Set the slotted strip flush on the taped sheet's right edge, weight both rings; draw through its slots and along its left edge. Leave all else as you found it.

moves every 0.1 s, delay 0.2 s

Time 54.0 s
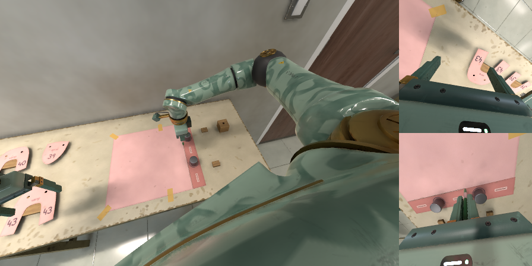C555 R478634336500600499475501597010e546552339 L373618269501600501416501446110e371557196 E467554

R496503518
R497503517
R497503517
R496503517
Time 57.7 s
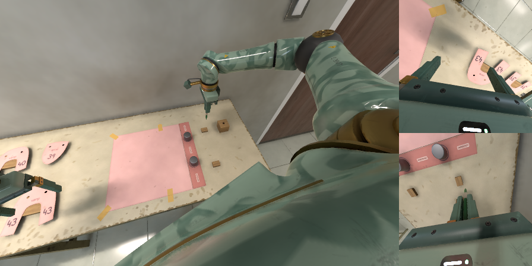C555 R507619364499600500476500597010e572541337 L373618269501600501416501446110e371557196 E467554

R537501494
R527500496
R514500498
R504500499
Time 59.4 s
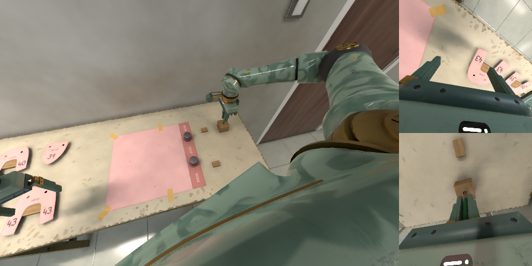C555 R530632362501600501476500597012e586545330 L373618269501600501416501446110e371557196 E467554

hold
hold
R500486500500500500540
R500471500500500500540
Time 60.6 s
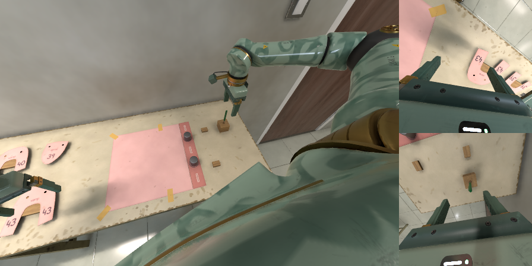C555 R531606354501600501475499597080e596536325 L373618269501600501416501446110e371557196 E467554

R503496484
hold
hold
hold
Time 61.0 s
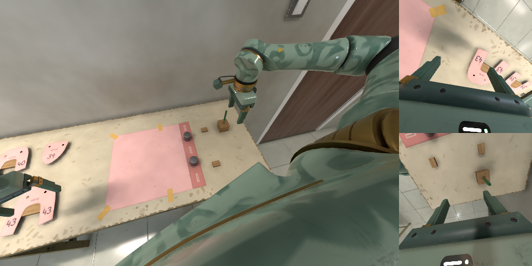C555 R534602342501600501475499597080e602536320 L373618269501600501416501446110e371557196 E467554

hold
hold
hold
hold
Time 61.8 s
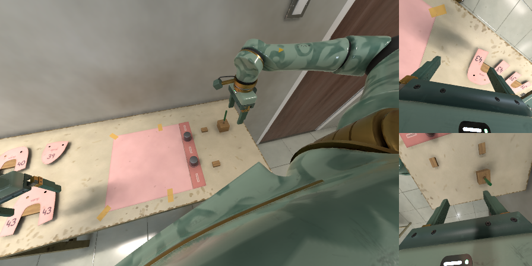C555 R534602342501600501475500597080e602536320 L373618269501600501416501446110e371557196 E467554

hold
hold
hold
hold
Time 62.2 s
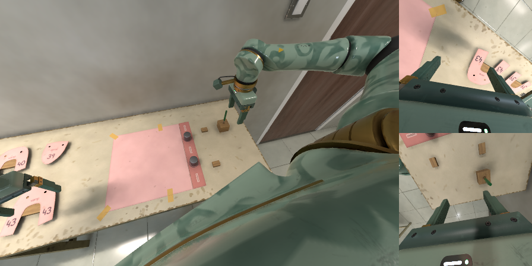C555 R534602342501600501475500597080e602536320 L373618269501600501416501446110e371557196 E467554

done
